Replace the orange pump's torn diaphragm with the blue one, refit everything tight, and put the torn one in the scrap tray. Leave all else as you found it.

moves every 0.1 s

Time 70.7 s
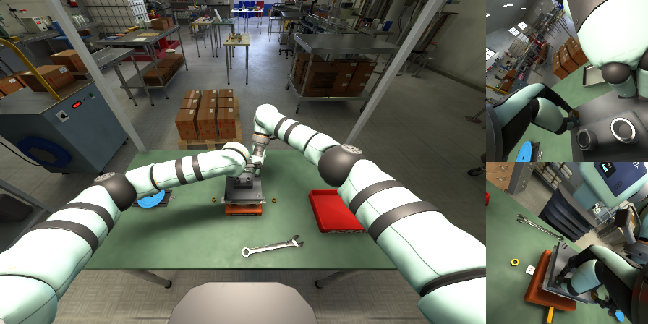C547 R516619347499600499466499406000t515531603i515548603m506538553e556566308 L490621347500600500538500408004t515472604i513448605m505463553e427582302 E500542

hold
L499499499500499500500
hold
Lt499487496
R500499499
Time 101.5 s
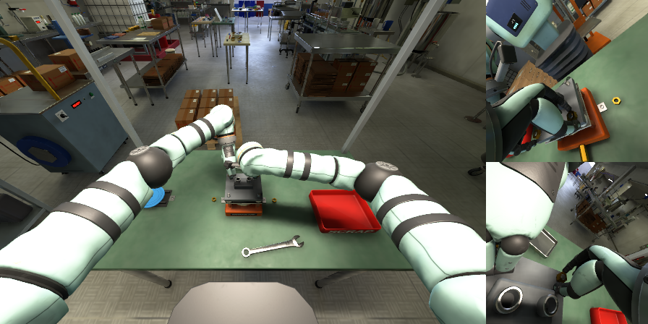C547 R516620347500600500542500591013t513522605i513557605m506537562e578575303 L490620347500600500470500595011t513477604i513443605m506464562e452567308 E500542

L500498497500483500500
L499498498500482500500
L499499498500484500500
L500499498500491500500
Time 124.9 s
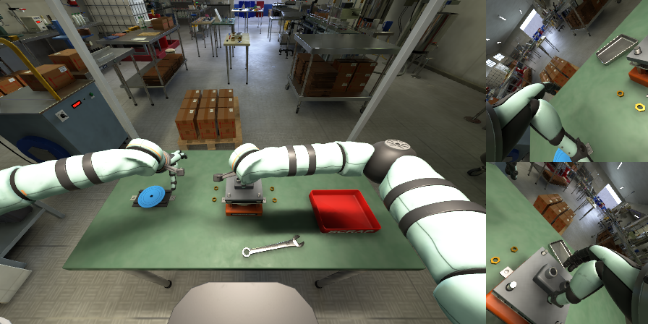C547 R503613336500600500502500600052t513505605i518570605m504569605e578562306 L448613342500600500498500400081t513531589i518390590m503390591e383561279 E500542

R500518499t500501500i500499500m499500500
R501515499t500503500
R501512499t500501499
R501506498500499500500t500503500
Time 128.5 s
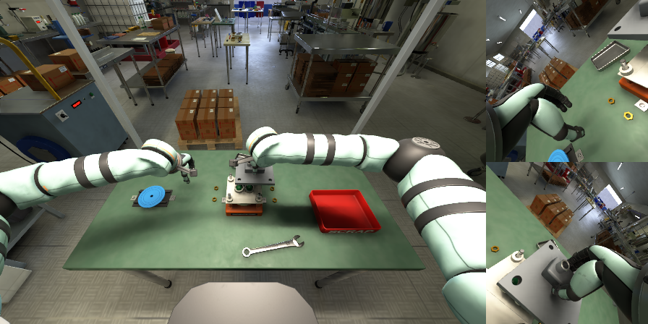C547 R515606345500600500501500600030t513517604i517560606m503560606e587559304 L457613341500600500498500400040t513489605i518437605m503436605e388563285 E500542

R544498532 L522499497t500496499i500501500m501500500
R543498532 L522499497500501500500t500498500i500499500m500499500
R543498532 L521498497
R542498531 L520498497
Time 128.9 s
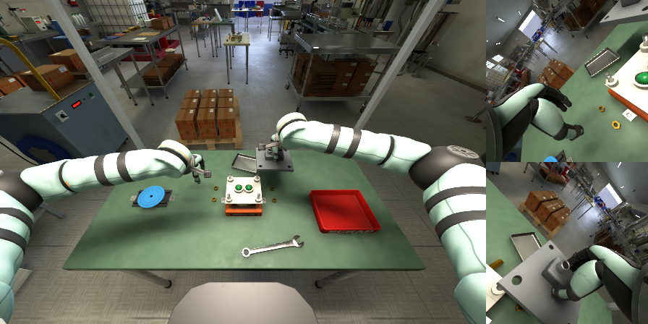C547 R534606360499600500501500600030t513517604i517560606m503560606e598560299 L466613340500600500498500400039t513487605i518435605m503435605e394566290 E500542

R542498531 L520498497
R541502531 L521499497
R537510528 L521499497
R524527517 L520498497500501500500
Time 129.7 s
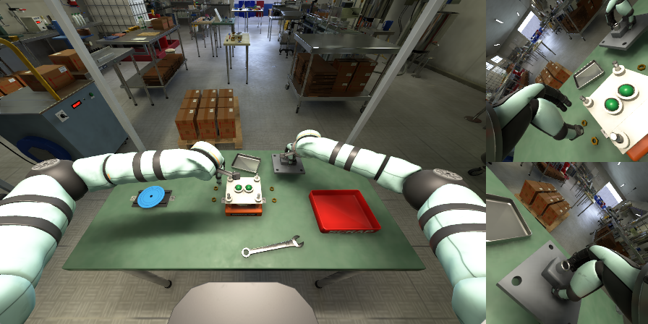C547 R553633374500600500501500600030t513517604i518560605m503560606e601572294 L485613338500600500497500400039t513487605i518435605m503435605e409568299 E500542

R498539497 L521498497500501500500
R497526497 L521498497
R497514498 L520498497
R499505498 L519498497
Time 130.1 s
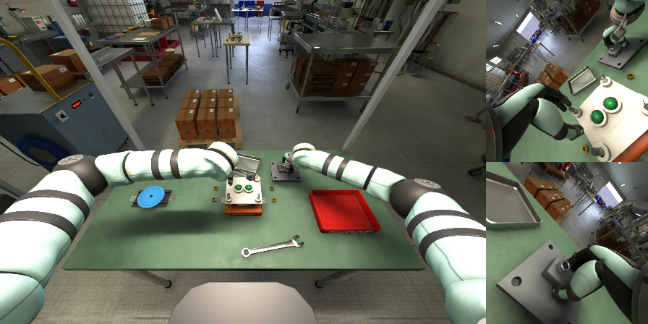C547 R553644374500600501501499600030t513517604i518560605m503560606e597579293 L494613338500600500496500400039t513487605i518435605m503435605e417569303 E500542

R499500498 L520499496
L519502497
L517507498501501500500
L512512498
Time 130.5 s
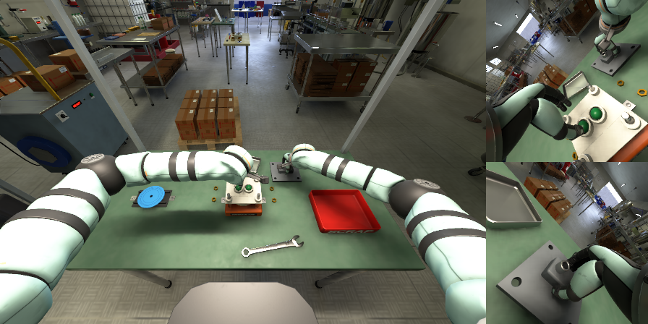C547 R553644374500600501501499600030t513517604i518559605m503560605e597580294 L502616337499600500495500400039t513487605i518435605m503435605e426571305 E500542

L506516498
L502518498
L499519499
L499516499
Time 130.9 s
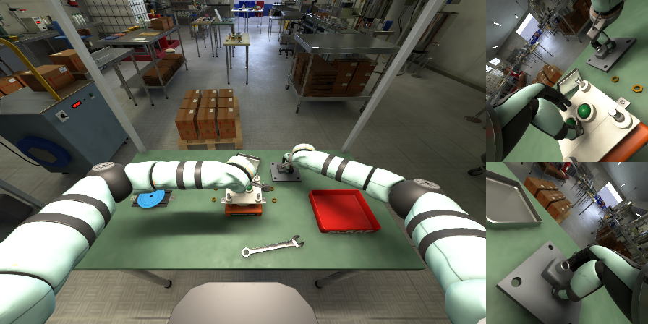C547 R553644374500600501501499600030t513517604i518559605m503560605e597580294 L503624337499600500495500400039t513487605i518435605m503435605e428576304 E500542

L499513499
L499507499
hold
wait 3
R499499499t501512498i500492499m500496499 Lt500495500i500505500m500505500
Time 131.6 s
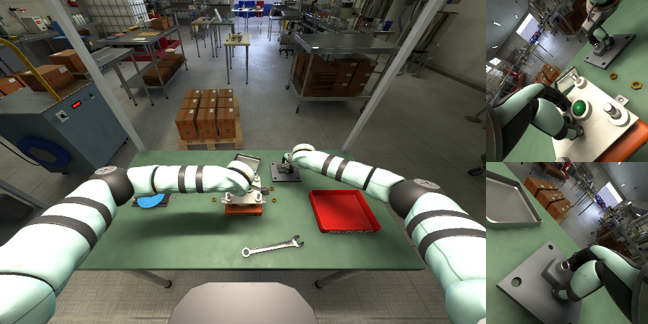C547 R552644374500600501501499600030t513517604i518559605m503560605e597580294 L503627337500600500495500400039t513487605i518435605m503435605e428578303 E500542

Rt501500500i500499500m500499500
Rt500499500i500501500m500501500 Lt500495500i500505500m500505500
Rt500499500i500502500m500502500 Lt500495500i500505500m500505500
Rt500499500i500502500m500503500 Lt500495500i500505500m500505500
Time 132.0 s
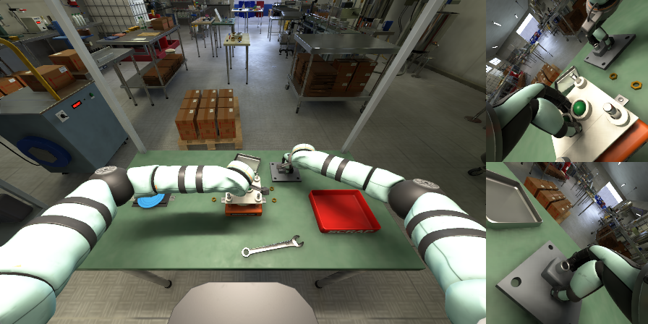C547 R552644374500600501501499600035t513514605i518561606m503562606e597580294 L503627337500600500495500400028t513481605i518441605m503441605e428578303 E500542

Rt500498500i500503500m500503500 Lt500495500i500505500m500505500
Rt500495500i500505500m500505500 Lt500495500i500505500m500501500
Rt500497500i500505500 Lt499500500i500505500
Li500505500
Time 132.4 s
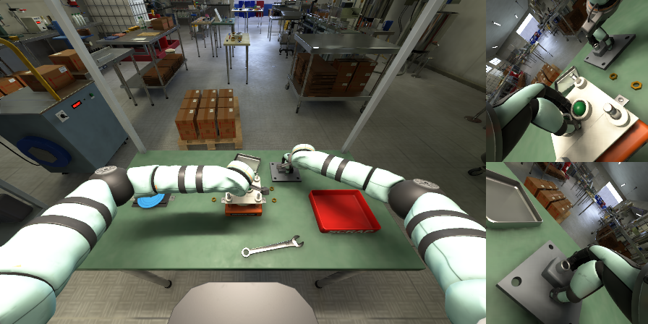C547 R552645374500600501501499600043t513511605i518566606m503566606e597580294 L503627337500600500495500400021t513478605i518446606m503443606e428578303 E500542

Lt500493498i500503499m500503499
Lt501484495i500507497m500506498
Lt501481494i499509496m500507498
hold
L500497499
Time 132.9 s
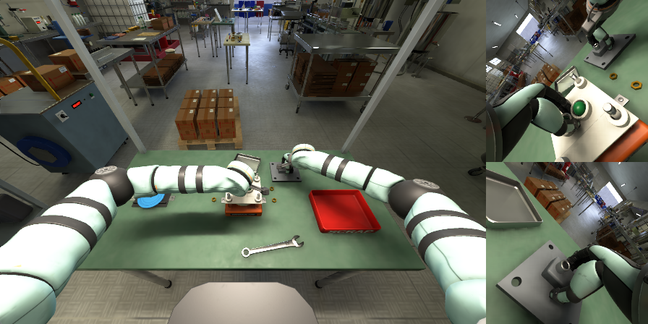C547 R552644374500600501501499600044t513511605i518567606m503567606e597580294 L503627337500600500495500400016t514475604i517449605m503444605e428578303 E500542

L500491499
R500496499 L499483499t500485496
R500485498 L499470499
R498473498500501500500 L499458499t500483495i500509497m501508497e498474508
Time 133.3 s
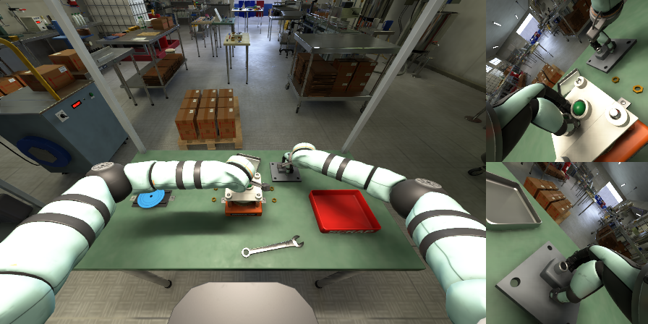C547 R552642374499600501501499600044t513511605i518567606m503567606e598578293 L503620337500600500495500400016t514475604i517449604m503444606e427575304 E500542

R494463494500502500500 L494452501t500481493i500510496m501509496
R488458489500503500500e504479505 L486453506t500479492i500512496m500510496
R479462482500506499500 L471469515i500511496m500510496
R469470475500510499500 L459487523
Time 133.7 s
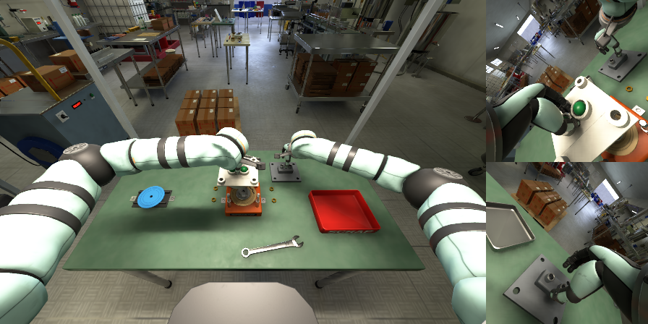C547 R547626370500600501507499600044t513511605i518567606m503567606e599571295 L496603341500600500495500400015t514474604i517450604m503444605e420563306 E500542

R464474473499511500500 L452496526
R463476472499511500500 L451498526
R463479471500511500500 L453500526
R463482469500511500500 L455503525
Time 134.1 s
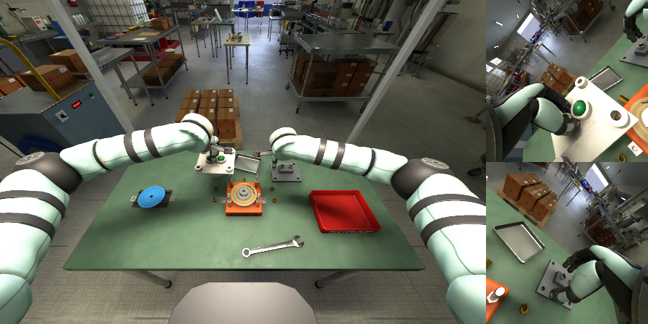C547 R532616358500600501524499597044t513511605i518567606m503567606e594568299 L476603353500600500495500400015t514474604i517450604m504444605e407564299 E500542

R462487468500512500500e468492515 L459514523
R461493468500512500500e463491515 L463526520
R461497468499512500500 L466533518
R462501469499512500500 L468537517
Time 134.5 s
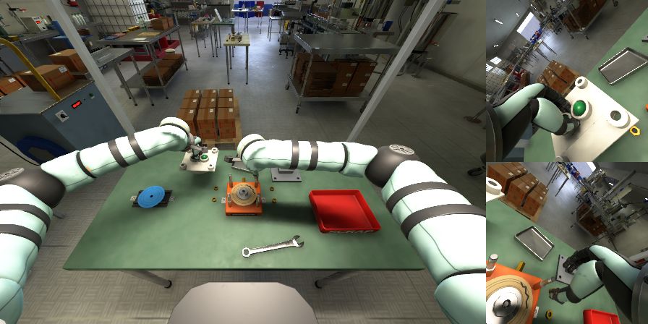C547 R515613344500600501541500591044t513511605i518567606m503567606e578564306 L459614363500600500495500400015t514474604i517450604m504444605e399569293 E500542

R468514474500510500500 L471539516
R477528480500507500500 L474539514
R489535488 L484539509t499479492
R499535496 L495536503
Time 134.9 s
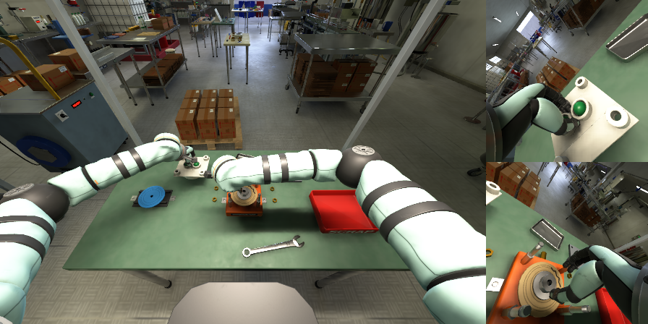C547 R504624336501600500551499586044t513511605i518567606m503567606e566569307 L448632370500600500495500400015t514474604i517450604m504444605e399577290 E500542

R502526499 L501526500
R502515498 L503515498
R501506498 L502505498
hold
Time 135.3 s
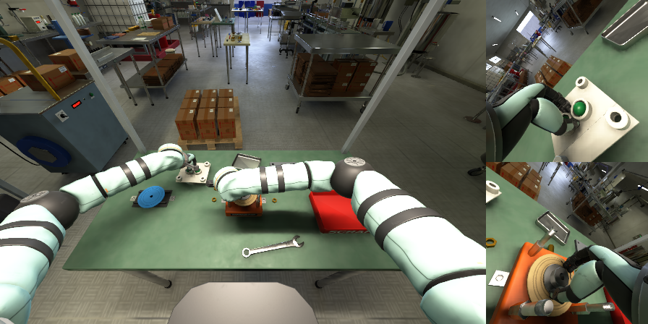C547 R504633336500600500551500586044t513511605i518567606m503567606e565574305 L447641370500600500495500400015t513474604i517450604m504444605e401581289 E500542

hold
R501498499500501500500
hold
hold
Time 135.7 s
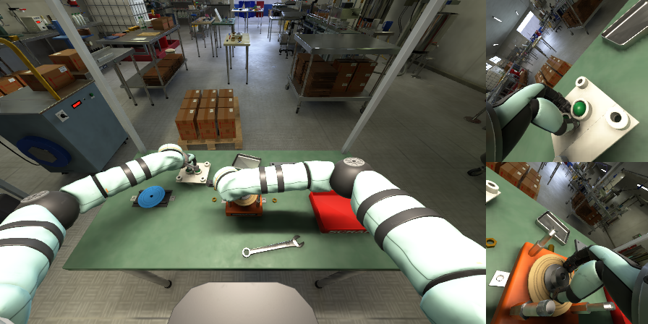C547 R504633336500600500551500586044t513511605i518567606m503567606e565574305 L447641370500600500495500400015t513474604i517450604m504444605e401581289 E500542

hold
hold
L502498499
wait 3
Lt499489497i500505498m500506498
Lt501500500i500501500m500501500
Lt500501500i500499500m500499500
Lt500501500i500498500m500498500
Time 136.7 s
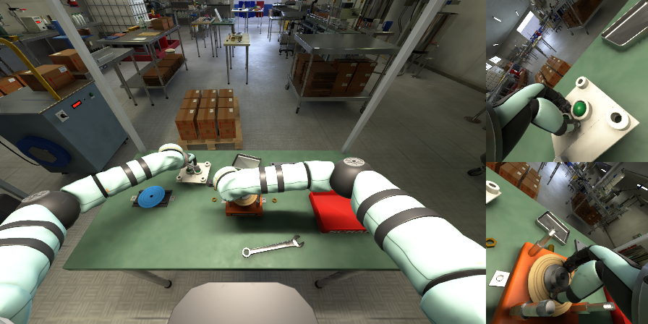C547 R504633336500600500551500586044t513511605i518567606m503567606e565574305 L448641370500600500495500400019t514477605i517448605m504442606e401582289 E500542

Lt500501500i500498500m500498500
L501496498t500502500i500497500m500497500
L501485498t500509499i500489500m500492499
L499473497t499515499i501484500m500488499
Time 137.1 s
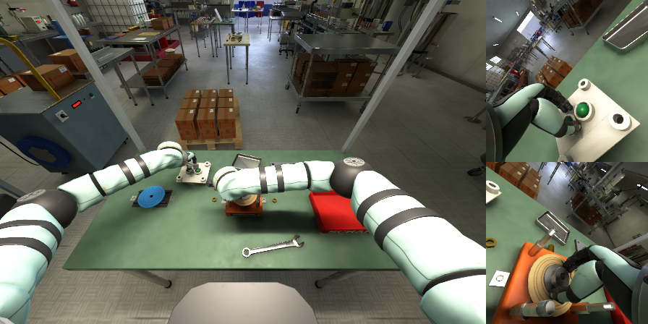C547 R504633336500600500551500586044t513511605i518567606m503567606e565574305 L448637370500600500495500400030t513482604i517441605m504436605e400580289 E500542

L487472487t499517500i501481501m500484500
L473477477500499500500t500518500i501482500m500483500
L465486470t500518500i500482500m500482500
L461495466499499500500t500518498i500483498m500482498
